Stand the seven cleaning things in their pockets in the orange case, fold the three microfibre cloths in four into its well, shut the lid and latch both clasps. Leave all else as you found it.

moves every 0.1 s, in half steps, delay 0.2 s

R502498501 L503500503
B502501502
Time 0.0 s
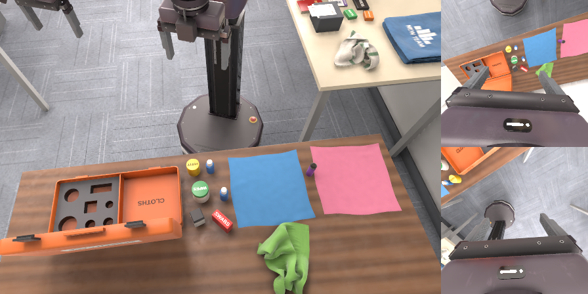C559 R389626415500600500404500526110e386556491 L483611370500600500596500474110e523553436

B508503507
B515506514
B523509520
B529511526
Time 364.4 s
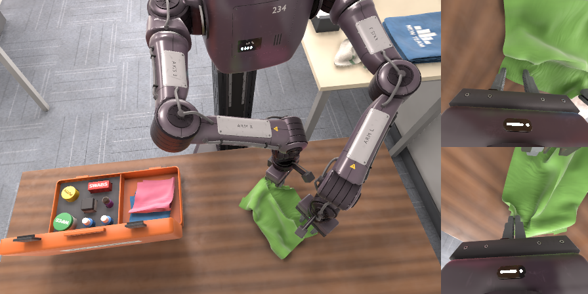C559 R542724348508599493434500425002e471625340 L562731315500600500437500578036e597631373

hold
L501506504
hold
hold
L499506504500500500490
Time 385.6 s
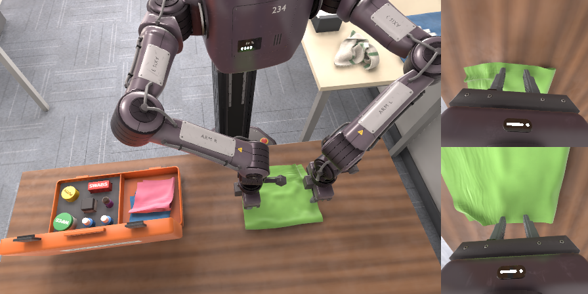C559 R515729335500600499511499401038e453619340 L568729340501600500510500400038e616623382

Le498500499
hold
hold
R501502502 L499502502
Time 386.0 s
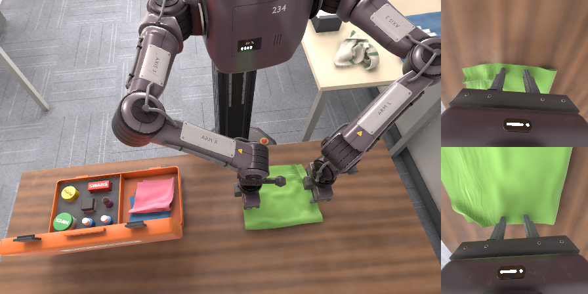C559 R515730335500600499511499401038e453619340 L568730340501600500510500400038e616623382

R501504502 L499504502
R501504502 L501506502
R499504502 L501506502
R499504502 L501506502
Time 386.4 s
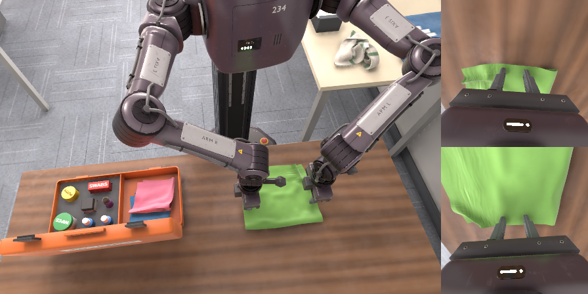C559 R515731335500600499511499401038e454620340 L568731340501600500510500400038e616623382

hold
hold
hold
hold
R499504502500500500490 L501504502498500501490
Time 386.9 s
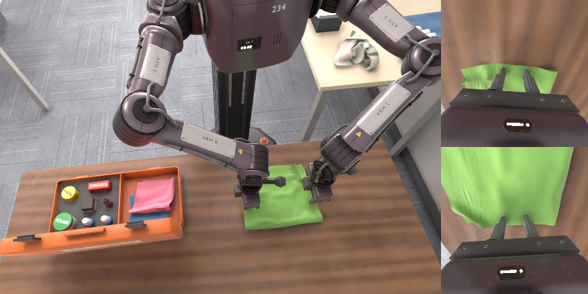C559 R515731335500600499511499401037e454620340 L568731340501600500510500400038e616624381

hold
hold
hold
L501504502500500500500
hold
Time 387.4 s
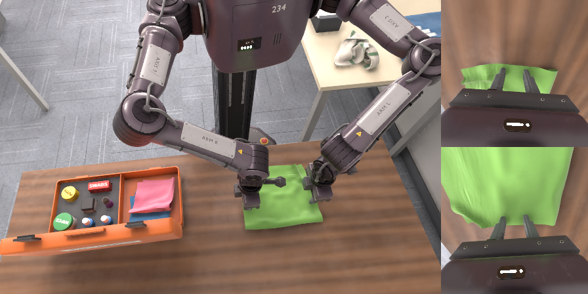C559 R515731335500600500510500401031e454620340 L568731340501600500510499400038e616624382

L501506502
hold
R500504500500500500490 L501504502500500500490
R500504500500500500490
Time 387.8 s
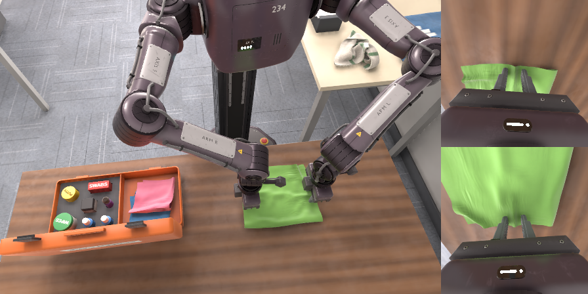C559 R515731335500600500510500401028e454620340 L568731340501600500510500400029e616624382

hold
L501506502
R499502502500500500492 L501506502500500500491
R499504502
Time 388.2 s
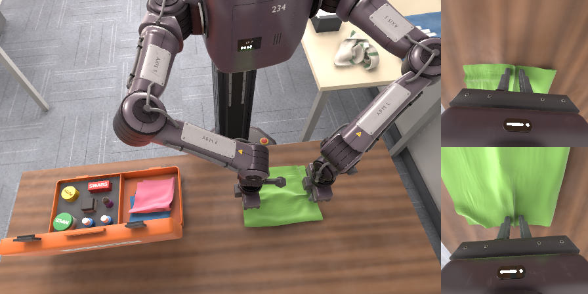C559 R515731335500600500510500401018e454620340 L568731340501600500510500400019e616624382

hold
L501504502
hold
L501506502
L501506502500500500504
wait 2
L501504502
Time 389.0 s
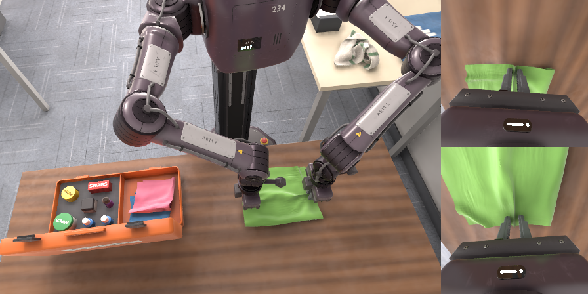C559 R515731335500600500510500401011e454620340 L568731340501600500510500400010e616624382

R499504502500500500495 L501504502500500500493
R499504502500500500495 L501506502500500500493
L499506502500500500493
hold
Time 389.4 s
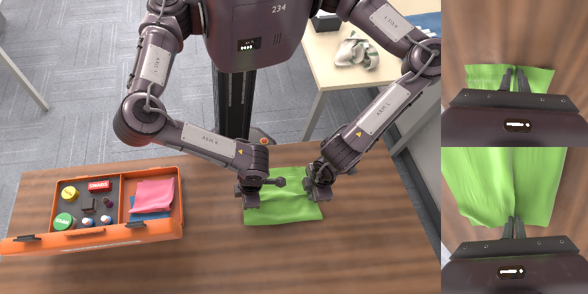C559 R515731335500600500510500401003e454620340 L568731340501600500510500400014e616624382

hold
L501506502501500502495
hold
hold
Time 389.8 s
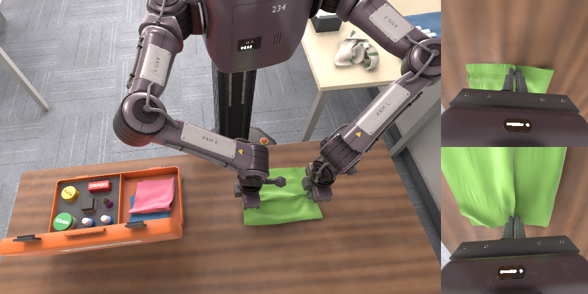C559 R515731335500600500510500401003e454620340 L567731340501600500510500400005e616624382

hold
hold
hold
hold
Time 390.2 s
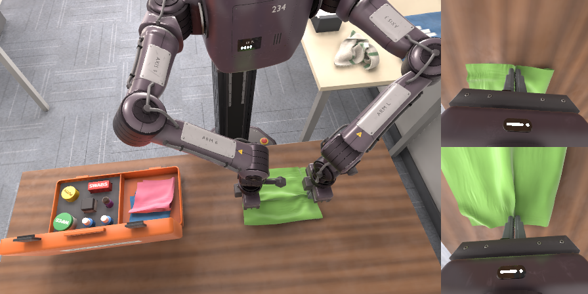C559 R515731335500600500510500401003e454620340 L567731340500600500510500400002e616624382

hold
hold
hold
hold
hold
hold
hold
hold
hold
hold
hold
hold
R498506501
hold
R498504501
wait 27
R499490496 L502494499
R500476492 L502478493
R501462489 L501462489498498501500
R501454487 L501454489
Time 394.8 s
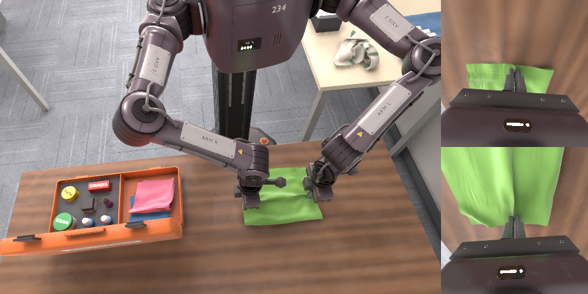C559 R515728334500600500510500401003e453619340 L568729339500600500510500400002e616623382

R500454485498498501500 L501454487
R501458481498498501500 L502458483498500499500
R503464474496500499500 L503464474495498497500
R504468468494500500500 L503468472493498498500
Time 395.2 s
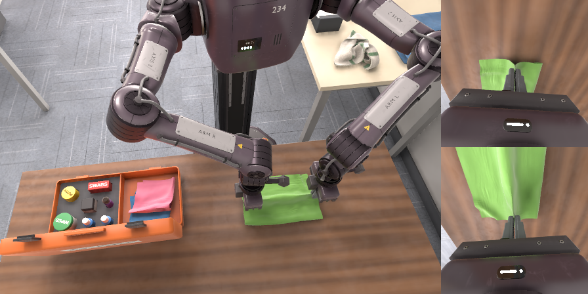C559 R516719330500600499511499401003e451613340 L568719336500600498511498401002e617618382

R504470468492498500500 L502468470492500500500
R504468470491498498500 L504468470492500500500
R504468470491500498500e502480501 L504468470491500498500
R502468470489500499500e502480501 L502468470491500498500
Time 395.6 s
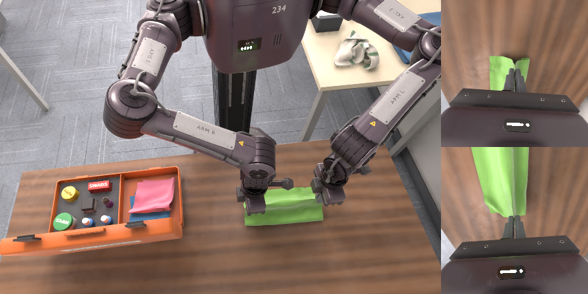C559 R517712322501600493512493401003e451610340 L569712329501600493511493401002e617615382

R501464475489500499500e501480502 L502464477489498499500
R502460479487500499500 L502460479487498499500
R501460481487500499500 L503460482485500498500
R502460483487500499500 L502460485487500497500
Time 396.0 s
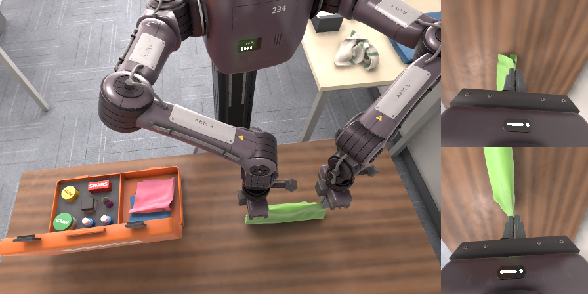C559 R517704316502599485512485402003e450604341 L570704322502599485512485402002e617611382

R502464485487500499500 L502462485489500499500e504480505
R503470487489500499500 L501470487489500499500e498482501
R500482494 L500482494
hold
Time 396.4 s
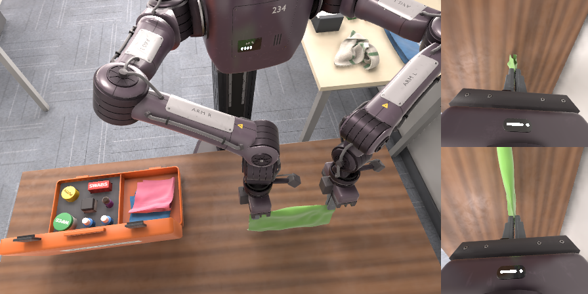C559 R518696312503597476512476404003e449601342 L570696319503597476512476404002e619606384

hold
hold
hold
hold
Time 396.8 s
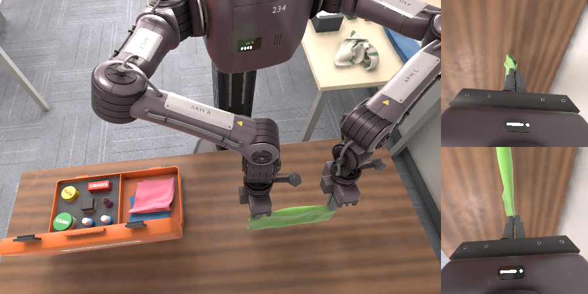C559 R518695312503597476512476404003e449600342 L570696318503597476512475404002e619606384

hold
hold
hold
hold
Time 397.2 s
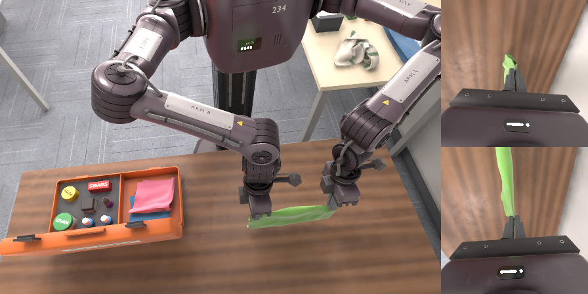C559 R518695312503597476512476404003e449600342 L570696318503597476512475404002e619606384

hold
hold
hold
hold
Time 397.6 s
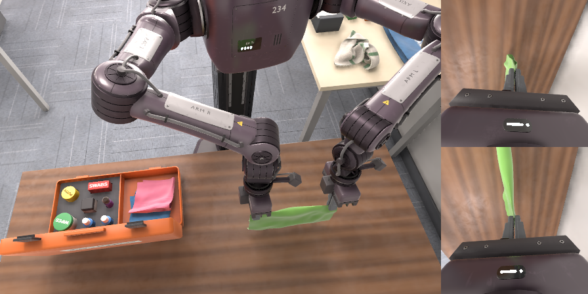C559 R518696312503597476512476404003e449600342 L570696318503597476512475404002e619606384

hold
hold
hold
hold
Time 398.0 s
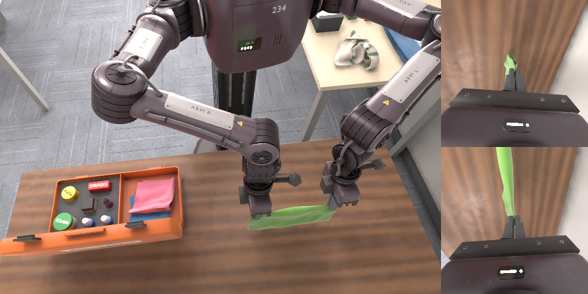C559 R518696312503597476512476404003e449600342 L570696318503597476512475404002e619606384

hold
hold
hold
hold
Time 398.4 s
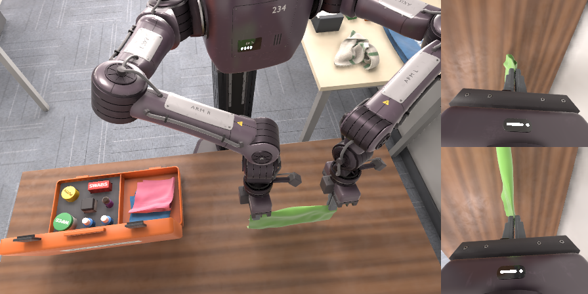C559 R518696312503597476512476404003e449600342 L570696318503597476512475404002e619606384

hold
hold
R497498526506500500500 L496498524506500500500
R493498552515500500500 L495498549513500503500
R491498567519500501500 L493498566519500503500e505496505
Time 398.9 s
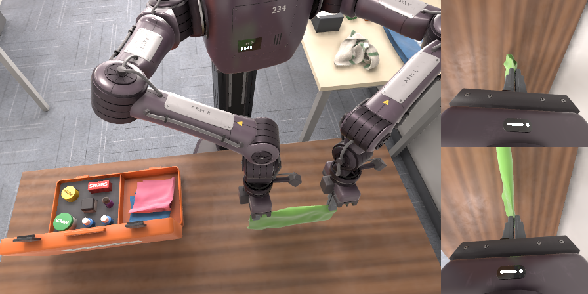C559 R518696312503597477512477403003e448600342 L570696319503597476512476404002e619606384

R492500575519500503500 L492498575521500502500e499474504
R492500577521500502500e502494501 L490498577521502502500e495464504
R490500577524500504500e505480503 L490498577524502504500e497474503
R492498577524500504500e505486503 L492498575524500504500e499484502
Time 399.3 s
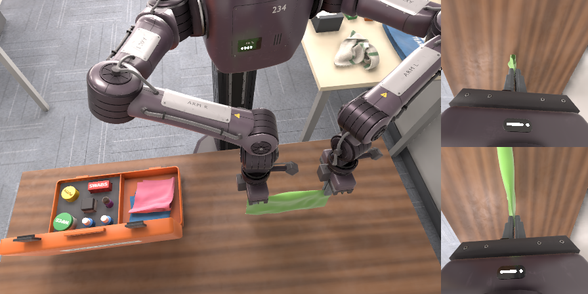C559 R516696327501600491512491401003e447600343 L568696334501600490512490401002e620601386

R492500575521500502500e498502501 L492500575523500502500e497482503
R492504569519500503500e496512499 L492506571521500502500e498490499
R492510562519500501500e499514496 L492508560519500503500e498500499
R493512558519500501500 L493512558517500502500e501512498
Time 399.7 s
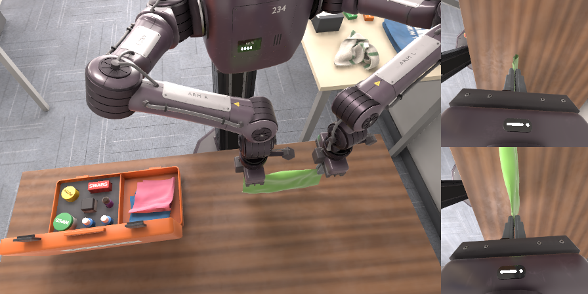C559 R514696344499600508512508401003e446599343 L567696350499600508511508401002e620598387

R493514556517500502500 L495514555517500502500e501514498
R495516549517500502500 L495516549518500503500e496514495
R496516536517500502500 L496516536517500502500e493518489
R497520513513500503500 L497520513515500500500e487520483
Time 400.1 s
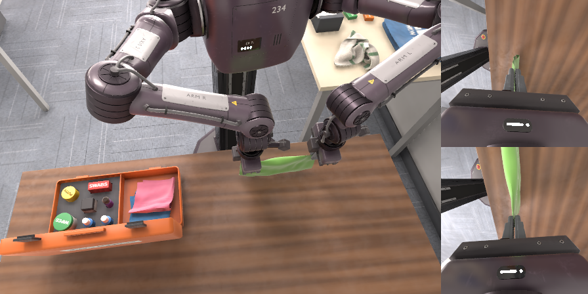C559 R513699356498598521512521403003e446603342 L565699362497598521511522403002e621600387

R500524492511500503500 L500524492513500501500e477518477
R503524481511500501500 L501524481511500501500
R504520476508500500500 L502522477507500502500
R503516472506500500500 L503516472504500501500
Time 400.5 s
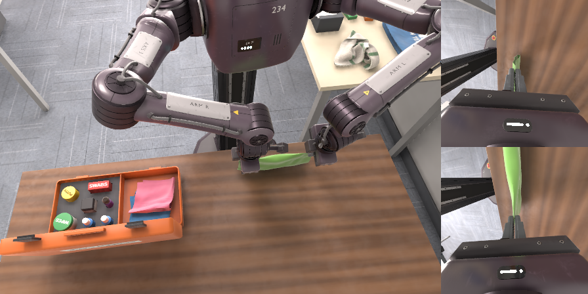C559 R512704358496595531511532406003e449606341 L565704364496595532511532406002e617604383

R502514468 L504512470
R503510466502500499500 L505510465502500499500
R505510465502500499500 L505512465502500501500
R503514466 L503514466502500501500
